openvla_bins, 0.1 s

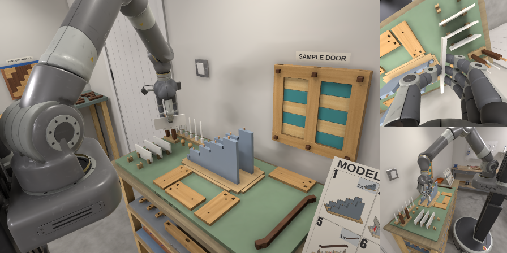R -91 -43 1134, 9 88 47, -22 -45 87, 1, tips 0 -14 175, 30 9 178, 0 9 178, -30 9 178. Base. Camera 647, -11 -91 -41

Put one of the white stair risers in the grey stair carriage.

146 129 129 127 109 119 0 128 128 128 128 128 128 128 128 128 128 128 128 128 128 128
